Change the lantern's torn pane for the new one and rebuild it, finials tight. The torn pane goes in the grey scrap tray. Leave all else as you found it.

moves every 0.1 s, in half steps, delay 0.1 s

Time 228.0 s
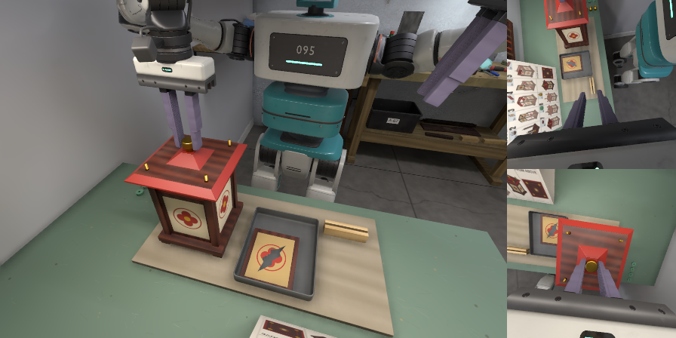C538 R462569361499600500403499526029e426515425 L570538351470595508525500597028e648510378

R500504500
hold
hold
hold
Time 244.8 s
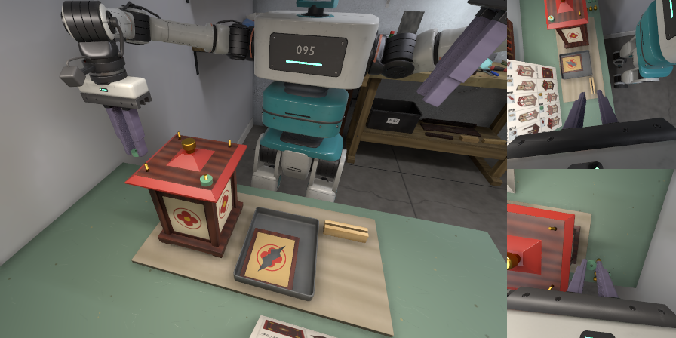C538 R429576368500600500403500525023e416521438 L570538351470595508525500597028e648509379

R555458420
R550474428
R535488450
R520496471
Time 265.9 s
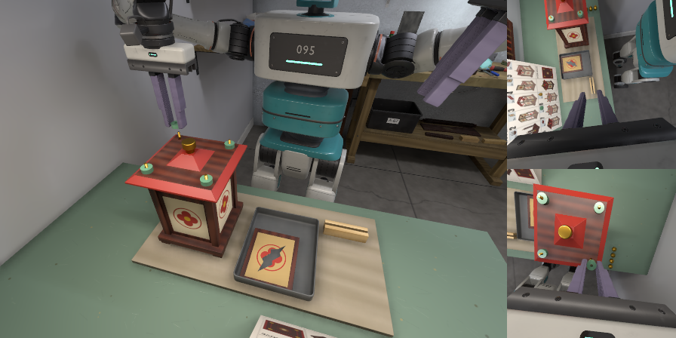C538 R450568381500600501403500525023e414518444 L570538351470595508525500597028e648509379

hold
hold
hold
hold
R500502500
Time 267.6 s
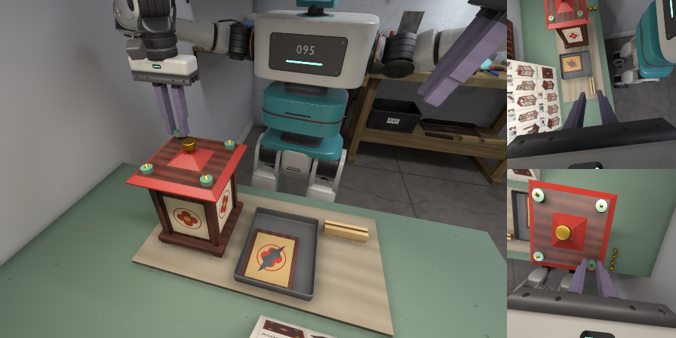C538 R451573381500600500403500525023e413520444 L570538351470595508525500597028e648509379

R500510500
R500510500
R500510500
R500508500500500500513
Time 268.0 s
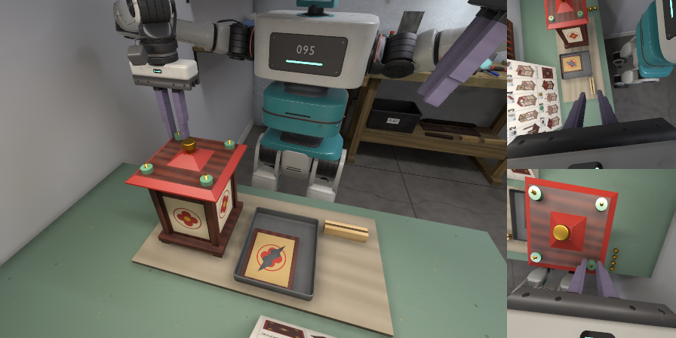C538 R451576381500600500403500525023e413521444 L570538351470595508525500597028e648509379

hold
hold
hold
hold
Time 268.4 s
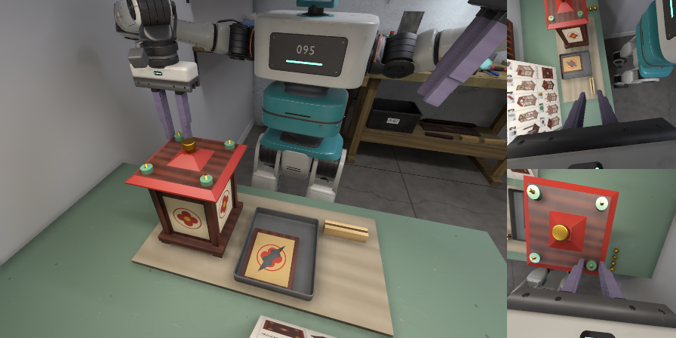C538 R451576381500600501403500525036e413522444 L570538351470595508525500597028e648509379

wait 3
R500488500
R497474499500500500504
R481462504
R458464511
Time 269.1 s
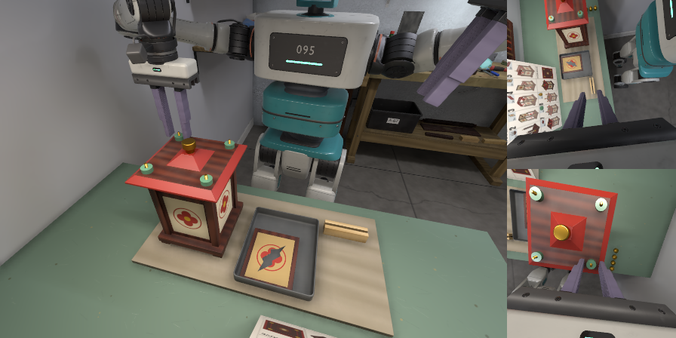C538 R450572381500600500403500525036e413520445 L570538351470595508525500597028e648509379

R428494520e484502547
R408530525e477524558
R419572521e477542551
R444604515e483544538
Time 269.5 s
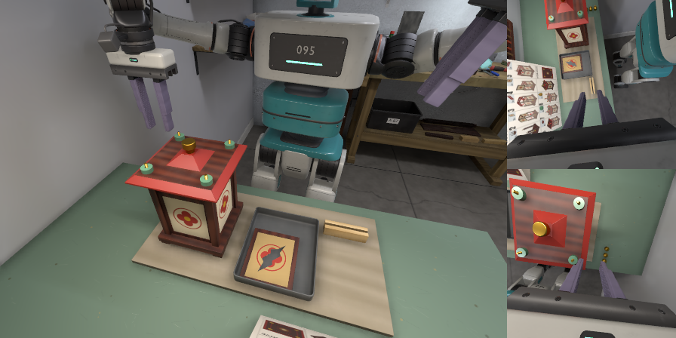C538 R434574385501600500403501525040e409525455 L570538351470595508525500597028e648509379

R461620509e488540531
R467622508
R470622509
R470620509498500501500
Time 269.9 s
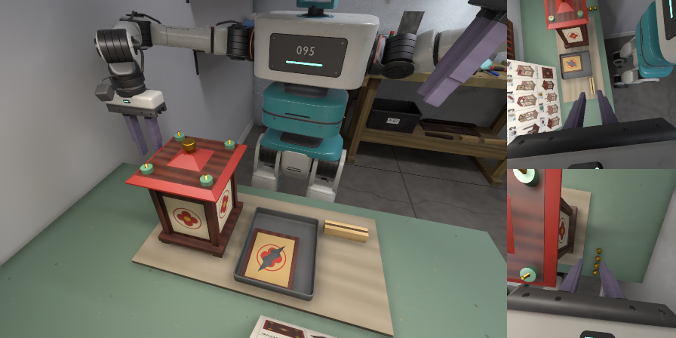C538 R426597387501600501403500525040e407531459 L570538351470595508525500597028e648510379

R472610508
R476596507
R484566505
R489536502
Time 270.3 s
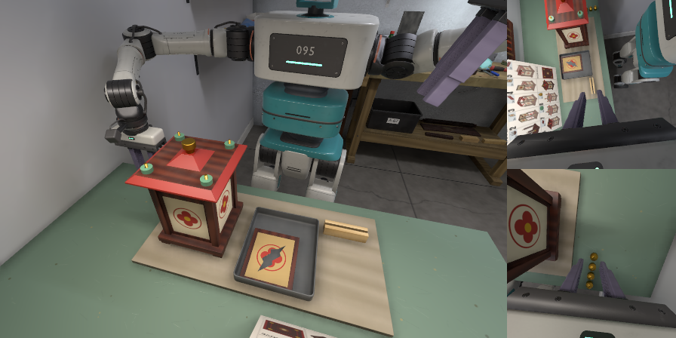C538 R420623389500600501403500525040e406540461 L570538351470595508525500597028e648510379

R496516500
R498510501
hold
hold
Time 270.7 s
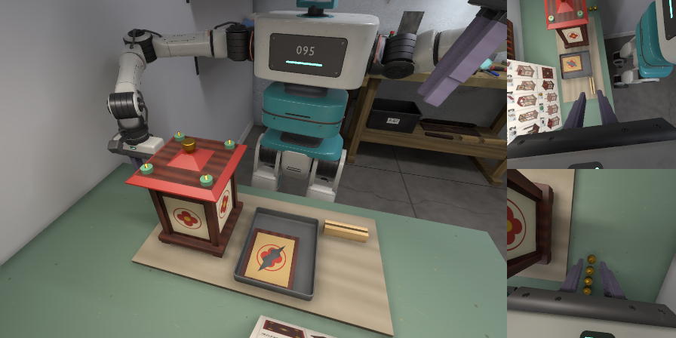C538 R419626389500600500403500525040e406541461 L570538351470595508525500597028e648510379

hold
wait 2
R500510500500500500494
R500522500
R500536500
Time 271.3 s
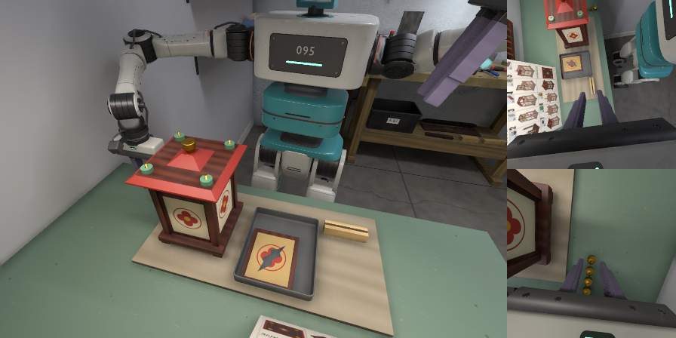C538 R419628389500600500403500525040e406542461 L570538351470595508525500597028e648510379

R500544500e502504487
R500536500e502506492
R499522498e501506495
R500512500
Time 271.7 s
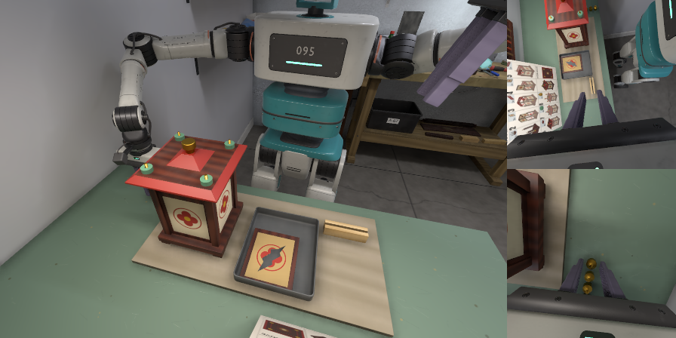C538 R419636389500600501403500525034e407543459 L570538351470595508525500597028e648509379

hold
R500500500
R500500500500500500485
hold
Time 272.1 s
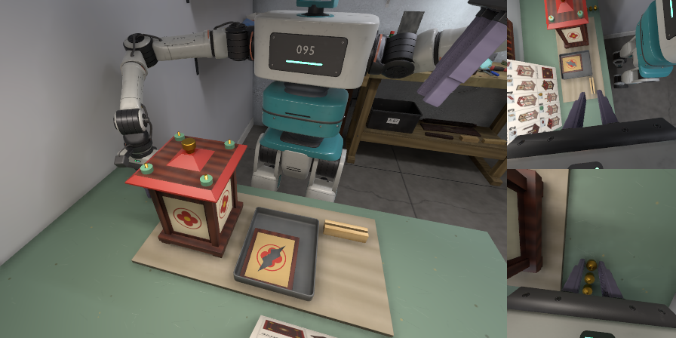C538 R419637389500600500403500525025e407543459 L570538351470595508525500597028e648509379

hold
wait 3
R500488500
R500470500
R500444500
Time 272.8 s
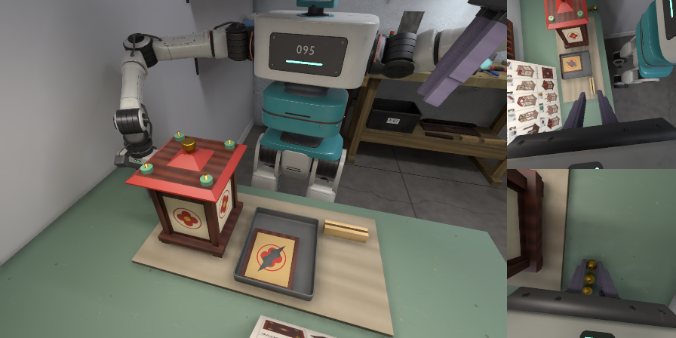C538 R419635389500600500403500525025e406542459 L570538351470595508525500597028e648509379

R502422499
R504398495
R509386492500494500500
R516392488500464500500
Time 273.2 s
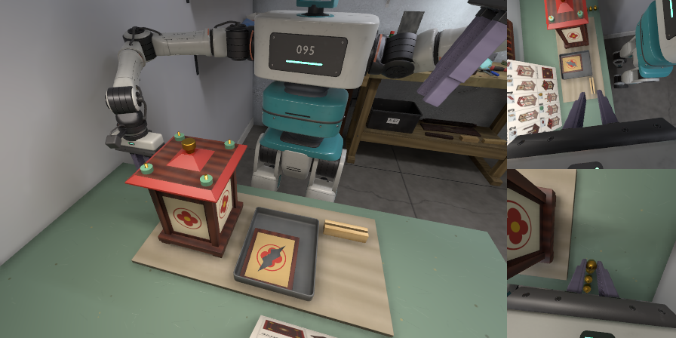C538 R419616389500600500403500525025e406537462 L570538351470595508525500597028e648509379

R520406483503428501500
R526410477503406501500e507464470
R530410472502396499500
R534410470500392500500
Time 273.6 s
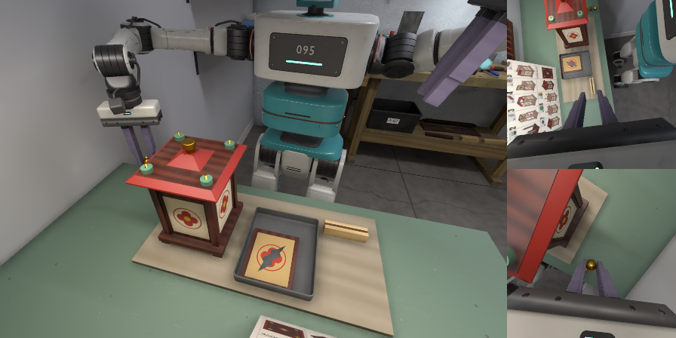C538 R424595384500600500405500469025e407530457 L570538351470595508525500597028e648510379

R535412469500392500500
R539418465500392500500
R545426459500392500500
R556434450501392502500e532464434
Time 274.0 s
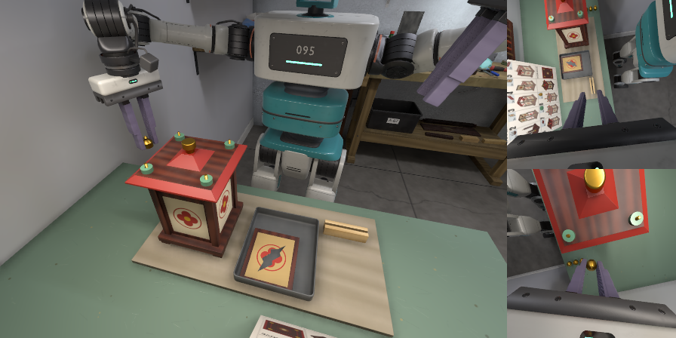C538 R433576377500600500457500410025e411524446 L570538351470595508525500597028e648509379

R565442442501392502500e542464426
R572454438500392500500e546474425
R574466437500392500500e552468431
R573478435500392500500e557470433
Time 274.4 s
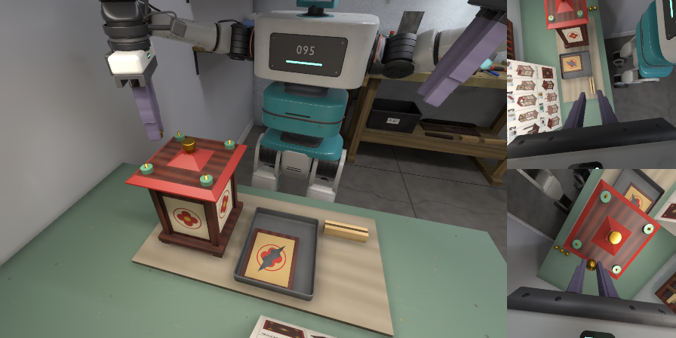C538 R447565365500600500537500407025e422517430 L570538351470595508525500597028e648509379

R575486434500392500500e562484432
R571498436499392498500e561498435
R568504438497394499500
R564516443497404499500
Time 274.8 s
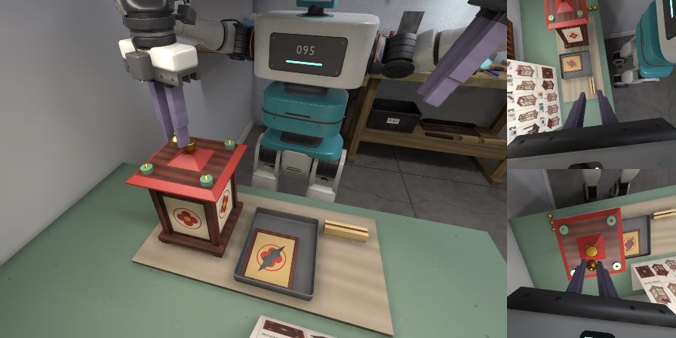C538 R463563351500600501593500463025e436515415 L570538351470595508525500597028e648509379

R558524449498420501500
R541522463498446501500
R521514480498470501500
R509506492499484498500
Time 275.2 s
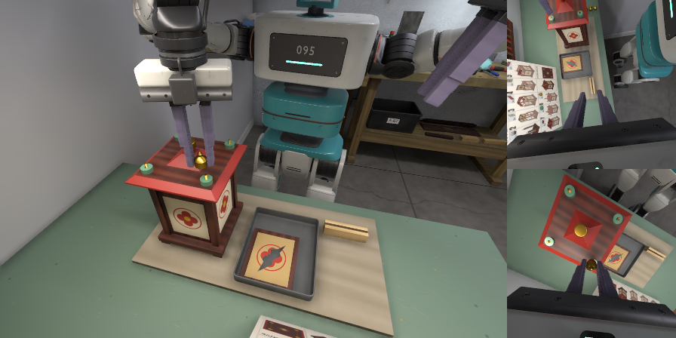C538 R474567341500600500599500513025e445517408 L570538351470595508525500597028e648509379

R503504498499492498500
R502502499
hold
hold
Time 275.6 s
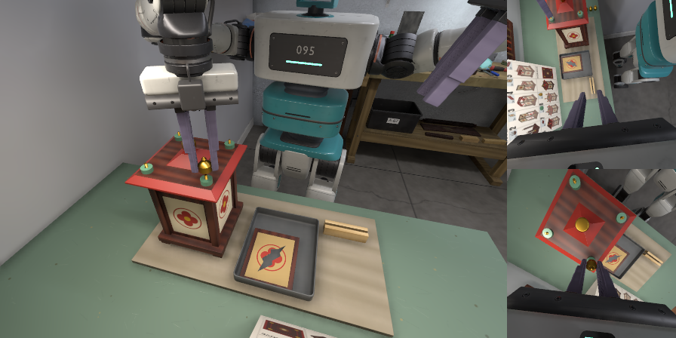C538 R474568340500600500598500519025e445518407 L570538351470595508525500597028e648509379

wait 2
R500506500
R498514501500498500500
R498518501
R500518500
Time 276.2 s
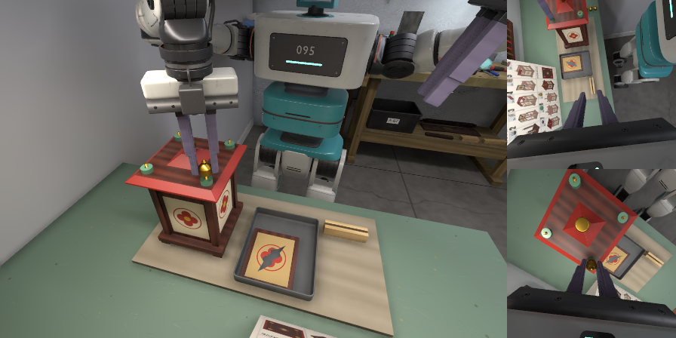C538 R474570341500600500598500520025e444519408 L570538351470595508525500597028e648509379

R500516500
R500512500
R500506500
hold
hold
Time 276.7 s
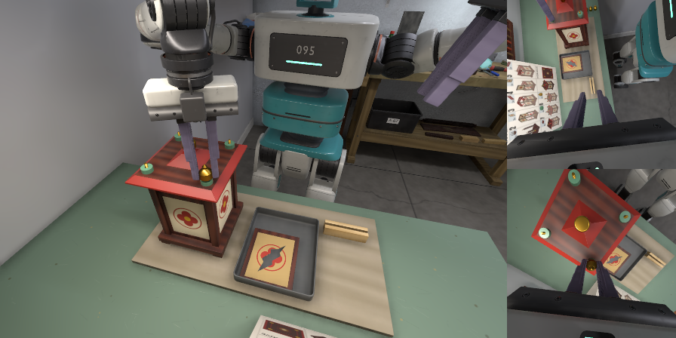C538 R474572340500600500598500520025e443520408 L570538352470595508525500597028e648509379

R500506500500548500500
R500506500500598500500
R500506500500616500500
R500506500500618500500
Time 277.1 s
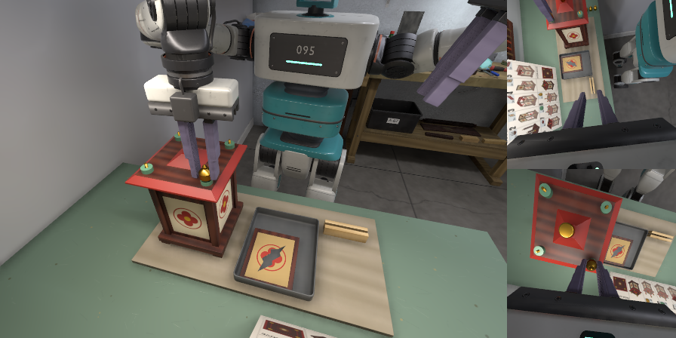C538 R474572340500600499597500474025e443520408 L570538352470595508525500597028e648509379

R500506500500620500500
R498506501500620500500e501488502
R498506501500620500500
R498506501500620500500
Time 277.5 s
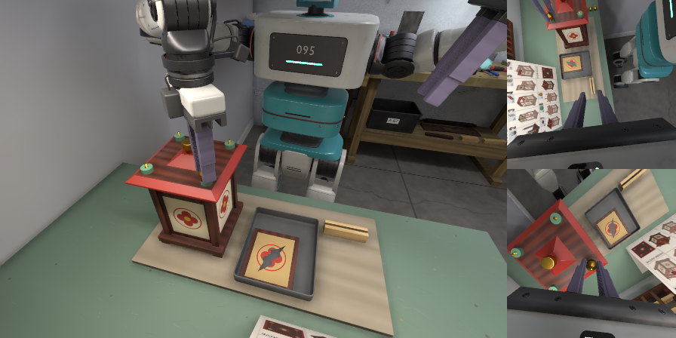C538 R474572340500600500530500405025e444517408 L570538351470595508525500597028e648509379

R498506501500620500500
R498506501500620500500
R498504501500622500500
R498504501500622500500
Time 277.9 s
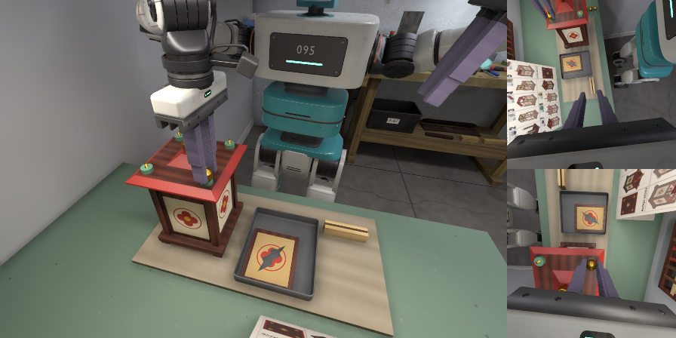C538 R474572340500600500444500417025e444516408 L570538351470595508525500597028e648509379

R498504501500620500500
R498504501498620501500e500484507
R498504501498620501500
R498504501500620500500
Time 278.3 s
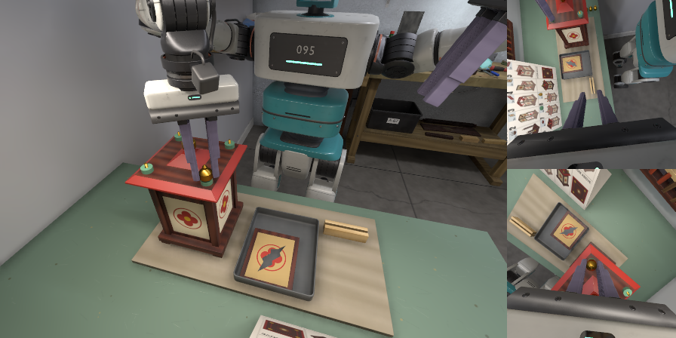C538 R474572340500600500402500481025e445514409 L570538351470595508525500597028e648509379

R499504503500620500500
R499504503500620500500
R499504503500620500500
R499504503500620500500
